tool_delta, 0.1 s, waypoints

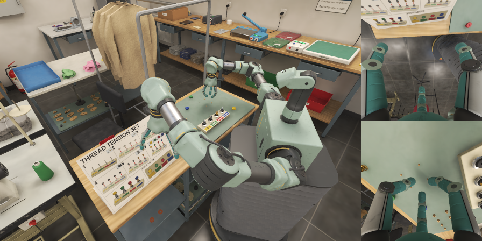R 196 764 1159, 0 100 -1, -27 -1 -96, 32, tips 0 -24 147, 21 12 147, -20 12 146. L -82 539 487, 0 100 0, 33 0 94, 142, tips 0 82 147, 71 -41 147, -71 -41 147. Base. Camera 1664, -2 66 75, 100 3 0

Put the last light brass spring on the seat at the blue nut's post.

R450394514501500499499t500500500i500500500m500500500 L500500500500500500500 B500500500
